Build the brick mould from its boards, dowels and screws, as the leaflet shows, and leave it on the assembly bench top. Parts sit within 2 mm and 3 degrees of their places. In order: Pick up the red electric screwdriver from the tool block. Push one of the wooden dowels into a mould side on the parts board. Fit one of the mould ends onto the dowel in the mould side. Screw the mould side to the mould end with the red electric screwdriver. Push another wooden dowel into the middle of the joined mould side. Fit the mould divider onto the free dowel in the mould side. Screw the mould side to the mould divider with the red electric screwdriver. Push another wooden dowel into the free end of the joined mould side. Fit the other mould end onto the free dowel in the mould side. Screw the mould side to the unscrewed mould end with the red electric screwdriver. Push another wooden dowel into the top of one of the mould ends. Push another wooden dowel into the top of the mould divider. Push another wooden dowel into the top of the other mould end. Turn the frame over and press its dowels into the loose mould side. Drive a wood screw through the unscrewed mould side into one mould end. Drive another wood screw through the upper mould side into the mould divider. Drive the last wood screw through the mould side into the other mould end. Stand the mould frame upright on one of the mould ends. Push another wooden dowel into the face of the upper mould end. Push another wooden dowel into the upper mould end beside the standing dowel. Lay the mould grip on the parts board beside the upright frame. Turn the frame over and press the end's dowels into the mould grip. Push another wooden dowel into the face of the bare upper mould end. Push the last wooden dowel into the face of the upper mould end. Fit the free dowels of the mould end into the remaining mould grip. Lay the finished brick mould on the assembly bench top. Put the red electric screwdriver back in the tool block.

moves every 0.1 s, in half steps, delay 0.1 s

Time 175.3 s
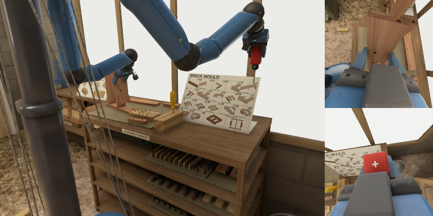C518 R605521497538571559584500446046e518515434 L429560575448564557571495570064e399535494

L555512528525502534500
L542518522521502527500
L524532513511502515500
L507542504503500505500
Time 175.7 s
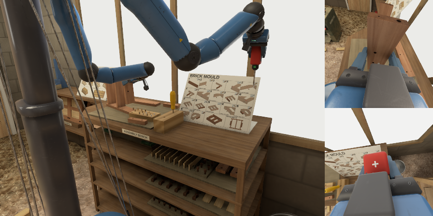C518 R606521498538571559584500446046e518515434 L440564582437539567573500569064e410533501

L500528500500500502500
hold
hold
hold
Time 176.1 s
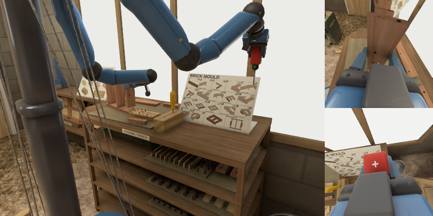C518 R605521497538571559584500446046e518515434 L441569582436538567573501568064e411533501

hold
L498504498502500498500
L499510496
L498514498502500498500
L500518500
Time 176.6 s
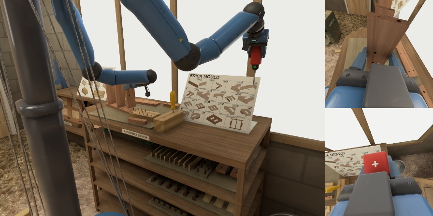C518 R605521497538571559584500446046e518515434 L441571581437538568573500568064e411533501

L500520500
L500520500
L498518500
hold
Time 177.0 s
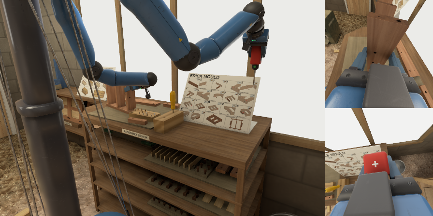C518 R605520497538571559584500446046e517515434 L441574581436536568573499569064e412532502

hold
L498508502
L498502502498500500516
hold
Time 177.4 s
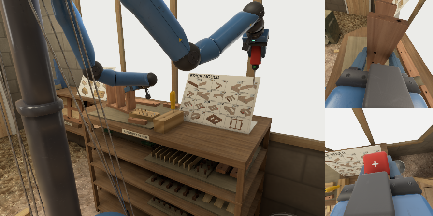C518 R605521497538571559584500446046e517516434 L441574581436537568573499569064e412532502

L498502500
hold
L498494500500500498500
L498476502497500495500
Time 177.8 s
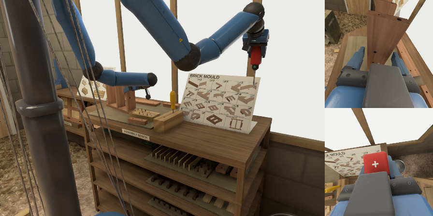C518 R605521497538571559584500446046e518515434 L441574582437537568573499569080e412532501

L497454503492500492500
L497438503490500492500
L499430506490500490500
L498428508488500489500
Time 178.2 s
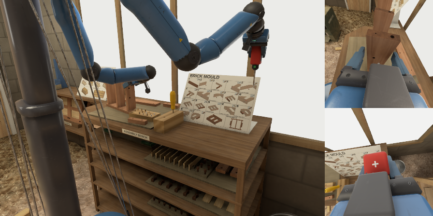C518 R605521497538571559584500446046e518515434 L441563582439545565573499568080e409533501

L498428508488500489500
L499434506490500492500
L497446503492498492500
L498470502
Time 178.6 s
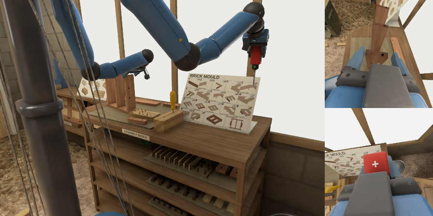C518 R605521497538571559584500446046e518515434 L441549584443555561573499568080e411533503

hold
hold
L500498500500500500460
L500498500500500500460
